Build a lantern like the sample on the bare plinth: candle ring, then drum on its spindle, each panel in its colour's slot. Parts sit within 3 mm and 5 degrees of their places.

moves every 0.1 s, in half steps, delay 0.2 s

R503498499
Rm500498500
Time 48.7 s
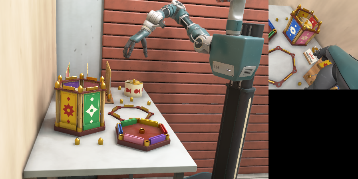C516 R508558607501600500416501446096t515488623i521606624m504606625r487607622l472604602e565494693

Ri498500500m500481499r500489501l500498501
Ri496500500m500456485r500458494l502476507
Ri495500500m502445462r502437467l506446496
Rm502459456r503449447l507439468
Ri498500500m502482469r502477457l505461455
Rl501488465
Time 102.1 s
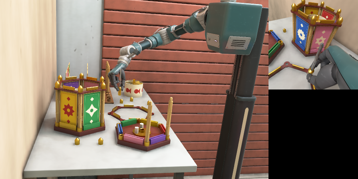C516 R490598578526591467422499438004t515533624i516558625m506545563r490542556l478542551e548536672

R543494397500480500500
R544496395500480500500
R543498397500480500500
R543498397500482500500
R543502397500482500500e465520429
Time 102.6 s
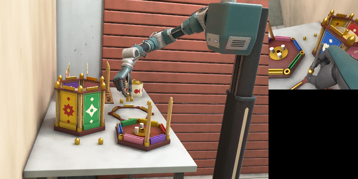C516 R502597550532591472435500424004t515533624i516558625m506545563r490542556l478542551e539542658

R543506397500482500500
R543512399500482500500
R542520400500484500500
R540530406499486502500
R537542418500486500500
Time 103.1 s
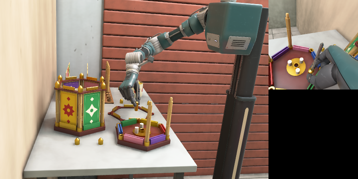C516 R513600525536591478448500415003t515533624i516558625m506545563r490542556l478542551e531549638

R526548444500490500500
R513546469500494500500
R507530488499496502500
hold
R503500499
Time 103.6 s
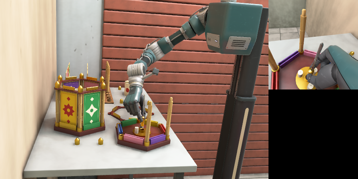C516 R517610514538591480454500411003t515533624i516558625m506545563r490542556l478542551e532554625

hold
hold
Rt503515495r500501499
hold
hold
R503500499
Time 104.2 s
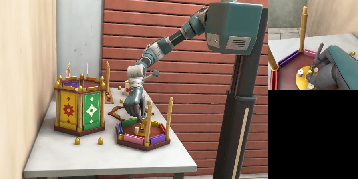C516 R517610515537591480454499411004t516533624i516558625m506545563r490543556l478542551e532555625

R503504497497500503500
R503508497
R503510499
R503510499
R503510499e496498498
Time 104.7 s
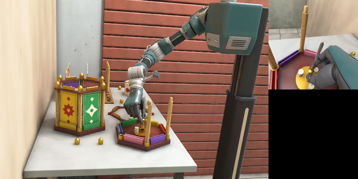C516 R517612514536591479454498411004t516533624i516558625m506545563r490543556l478542551e533555625

R503510499
R500510500
R503510499
R503510497
R503510497
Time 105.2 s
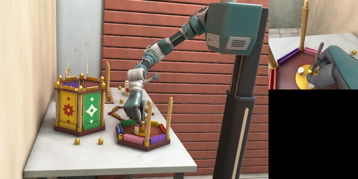C516 R517615514536591479454498411004t516533624i516558625m506545563r490543556l478542551e533556624

R503510499
R500508500
hold
R503500499
hold
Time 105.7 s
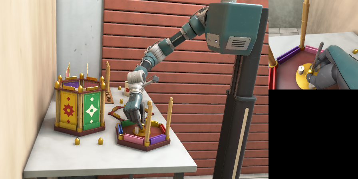C516 R517617514536591479454497411004t516533624i516558625m506545563r490543556l478542551e533557624

hold
Rt501508498i501492498
R503498499t500499500i500499500
R503496499i500501500
Rt500498500i500501500
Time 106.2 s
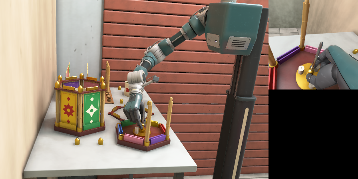C516 R518617514536591479454498411005t516531624i516559626m506545563r490543556l478542551e533557624

R501496498t500499500i500502500
R501492498t500498500i499503500
R501468498
R503442499
R503416499i500503500m500500502r500498504l500499503
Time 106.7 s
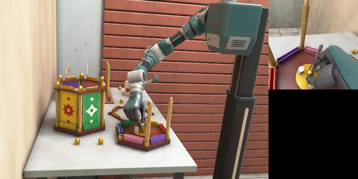C516 R517614514536591479454498411009t516529624i515562626m506545563r490543556l478542551e533556624

R504402500t500501500m500499507
R501392498m500500505r500498507l501498506
R503400497t499500500m500500503l500499504e473456508
R503436497m500499504r500500504l500500502
R503476499r500500502l500500502
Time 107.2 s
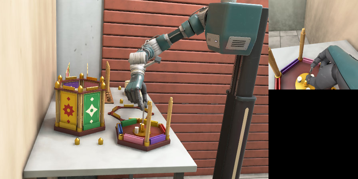C516 R517590514536591479454497411010t515529624i515565626m506544568r490540562l479539556e527547628

Rm500499504r500500502
Rr500500502
R502496501t500497500i499502499m500501502l500500502
R498474510501502503500t500492500i499507499
R494452526503504503500i500507500
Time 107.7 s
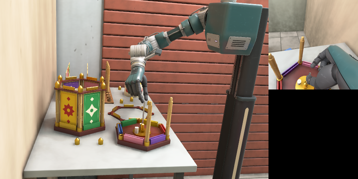C516 R517587515536591479454498411011t515528624i515565626m507543573r490541566l478539559e526545628

R485442550505506504500
R477448575505508504500
R470458592505508504500
R468468597507510505500
R467476599507510505500
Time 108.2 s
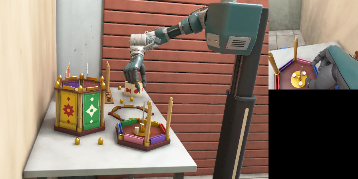C516 R511574532531593480448499414022t515521624i515572626m507544574r490541566l478539560e526538641

R467478599506510507500e529464580
R469484600508510508500e533462577
R468486602508510506500
R468490602508510506500
R466490603508510508500
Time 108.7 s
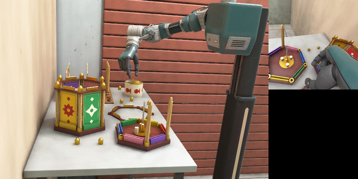C516 R503570556525595482441500419022t515521624i515572626m507544574r490541566l478539560e534529661

R468492602508510508500
R466492601507512505500
R466494601508512506500
R466494601508512508500
R468494602508512508500
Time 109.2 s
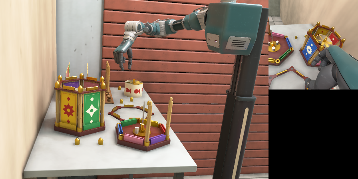C516 R492568585517598487433501426022t515521624i515572626m507544574r490541566l478539560e546522676

R467494603508512508500
R466494603508512508500e543468533
R466498603508512506500
R466498601508510506500
R466500601508510508500
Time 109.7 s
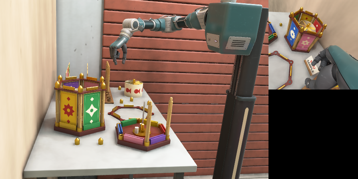C516 R482567612510599491425501434022t515521624i515572626m507544574r490541566l478539560e557515685

R466502601508510508500
R468506602506510507500
R466512601507510505500
R466516601506510507500
R469526595506510507500
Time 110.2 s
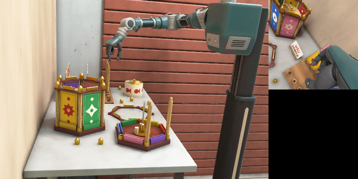C516 R472569638504600496420501440022t515521624i515572626m507544574r490541566l478539560e564513688

R472538588507510505500
R479548565507508505500
R488552538
R497536516503502503500
hold
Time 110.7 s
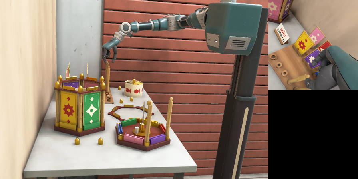C516 R466579655500600500416500445022t515521624i515572626m507544574r490541566l478539560e564515688

hold
hold
R502498496
hold
R502506496t501505501i500494500
R501520498
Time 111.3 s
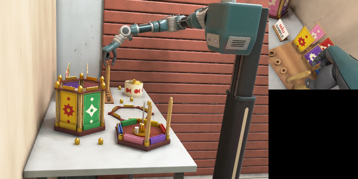C516 R466581656499600500416499446022t515521624i515572626m507544574r490541566l478539560e564515688

R501532498499500497500t500505500i500494500
R502534496t500506500i500494500
R502528496t500506500i500494500
R503520499t500505500i500494500
R503512499t500505500i501494500e493500497
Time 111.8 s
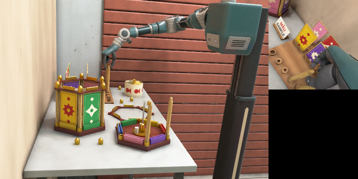C516 R465588656500600500416500446011t515528625i515564626m507544574r490541566l478539560e562518687

Rt500505500i501494500
Rt500504499i501496499
Rt501510497i502490496m500500498r500500498l501500498
Rt501516494i502484493m500500497r500500497
R503494497t502518494i503483493m500500497l501500497
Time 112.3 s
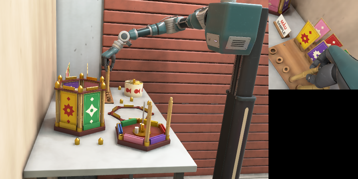C516 R465590656500600500416500446004t515532625i516559626m507544574r490541565l478539559e562518687

R503490497t502518494i503483494m500500497r500500497
R503486499m500500497r500500497l500500498
R503474499m500500497l500500498
R502454496t503518494i501483493m500500497r500500497l500500498
R506438481500496500500
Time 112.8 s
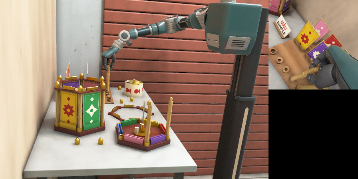C516 R465588656500600500416500446003t515533624i518558626m507544569r490540561l479540555e562517687

R510432456500492500500m500500497r500501497l500501498
R517436429500488500500
R520446406500488500500
R523460393500486500500t504518494m500501497r499501498l500501498
R524470386500484500500
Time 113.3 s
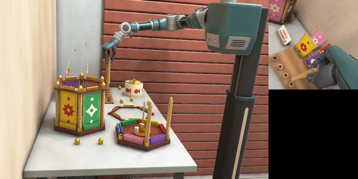C516 R468574646500600500419500441003t515533624i516558626m507544565r491541558l479541553e563513688

R525478385500482500500
R524482382500482500500e465508481
R524486382500482500500
R524488382500482500500
R525490385498482499500
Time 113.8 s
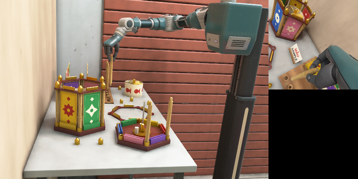C516 R473567618499600500429500430004t516533625i516557625m507545563r490542556l478541551e555516683

R525492385498482499500
R523494384500482500500
R524494382500480500500
R522492381500480500500
R521492383500480500500e442510437
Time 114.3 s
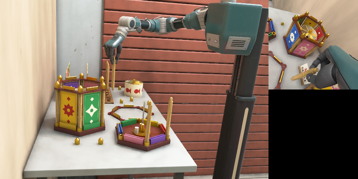C516 R480565585500600500442500418004t516533625i516557625m507545563r490542556l478541551e541521672

R521492383500480500500
R519490382499482502500
R517492381499482502500
R517496383500482500500
R519500382500480500500
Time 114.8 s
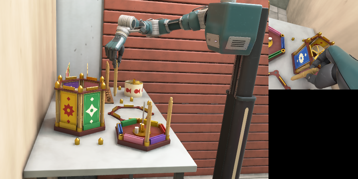C516 R484563556500600500457500410004t516533625i516557625m507545563r490542556l478541551e527524653

R521504383500482500500
R525508385499482502500e470504407
R527514385499482502500e475504405
R526518387499484502500e482508403
R526524387500484500500e490512400
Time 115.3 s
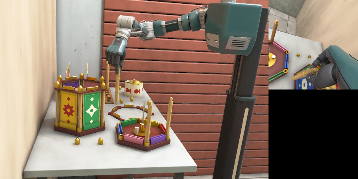C516 R489565529500600500471500404004t516533625i516557625m507545563r490542556l478541551e518526628

R526530392497486501500e496514401
R526542396497486501500
R522550418499488502500
R514554445500492500500
R508544475500496500500
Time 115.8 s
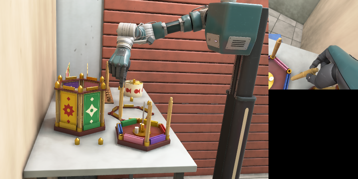C516 R496574500500600500485500401004t516533625i516557625m507545563r490542556l478541551e517530604

R506522492499498502500
R503504499
hold
hold
hold
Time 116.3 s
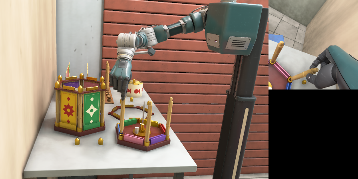C516 R496580497500600500487500401004t516533625i516557625m507545563r490542556l478541551e519533600

R503500499
R504504500
R506508502498500499500
R504510502
R502510501
R503510499
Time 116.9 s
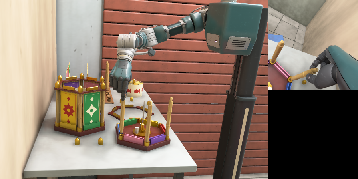C516 R497581497500600499487499401004t516533625i516557625m507545563r490542556l478541551e519534601

R504510500
R503510499
R503510499
R503512499
R503512499
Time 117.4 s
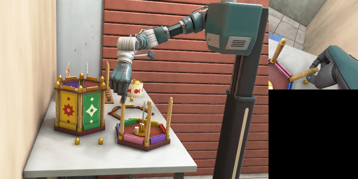C516 R497584497500600499487499401004t516533625i516557625m507545563r490542556l478541551e520535601

R503510499
R503508499
R503506499
hold
hold
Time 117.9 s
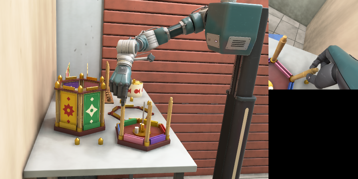C516 R497586497500600499487499401004t516533625i516557625m507545563r490542556l478541551e520537601

Rt501509497i501492497
R503500499t500499500i500499500
R503498499i500501500
Rt500499500i500501500
R503496499t500499500i500502500
R502492501t500498500i499503500
R502468501t500492500i499510500m500499504r500499504l500499501
R502442501t500490500i499512500r500499503l501498505
R500426506499502502500t500493500m500499508r500499507l500499504e483460510
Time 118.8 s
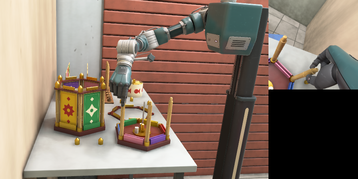C516 R497584497500600499487499401011t515528625i515563626m507545563r490542557l478541551e520536601

R500428522500504500500m500500505l500499503
R494436552500508500500m499500506r500500504l500500502
R489446578500510500500m499500502r500500502
R483458597500512500500m500500502r500500502l501500502
R483468603501514498500m500500502r500500502
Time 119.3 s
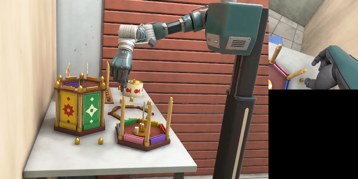C516 R495568506499600499482499402022t515521625i515573626m506544572r490540564l478540557e516528611

R483480608503514499500l500500502
R483486608502514501500l500500502
R483490608500514500500e524492597
R483492608501516498500e528490592
R483496608501516498500e534488590
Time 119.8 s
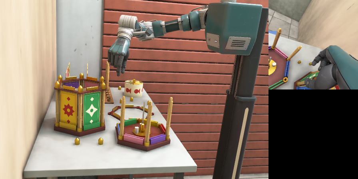C516 R490562531499600499472498404022t515521625i515573626m506543574r490540566l478539559e520526636

R483498608503516499500
R483500608502516501500
R483500608500516500500
R483502608500516500500
R481502607501518498500
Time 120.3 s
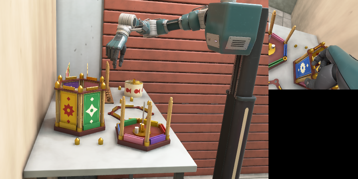C516 R484562562499600499457499410022t515521625i515573626m506543574r490540566l478539560e530523658

R483504608501518498500
R483504608502518501500
R483504608502518501500e555480556
R481504607500516500500e553474550
R480502609500516500500
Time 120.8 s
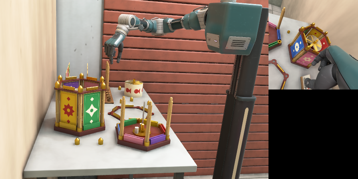C516 R479563587499600499444499417022t515521625i515573626m506543574r490540566l478539560e544520674

R482502610500518500500
R483504608503518499500
R483504608503516499500
R483506608500516500500
R483508608500516500500
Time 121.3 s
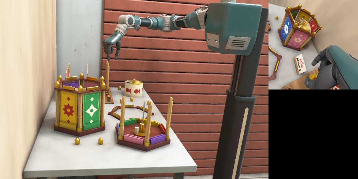C516 R474564616500600500433500426022t515521625i515573626m506543574r490540566l478539560e556515684

R483510608500516500500
R481514607502514501500
R481518607502514501500
R483524603502514501500
R486534600500514500500
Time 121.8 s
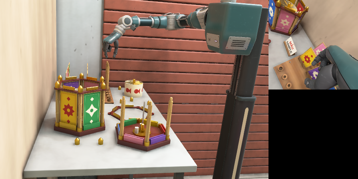C516 R468567644500600500423500436022t515521625i515573626m506543574r490540566l478539560e563513688

R487544592500512500500
R490552570502510501500
R494554541502508501500e490512494
R499536517
R500512504
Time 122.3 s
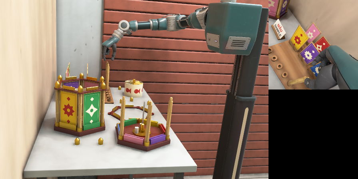C516 R464579667500600500417500445022t515521625i515573626m506543574r490540566l478539560e563515688

hold
R503498497
R503498497500502500500
hold
R503506497t500506500i501493500
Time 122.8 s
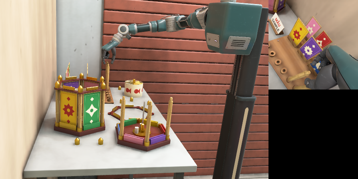C516 R464581668500600500416500446022t515521625i515573626m506543574r490540566l478539560e563515688

R502520496
R502530496t500506500i500493500
R502534496t500505500i500493500
R503530499t500505500i500493500
R503522497t500505500i501493500
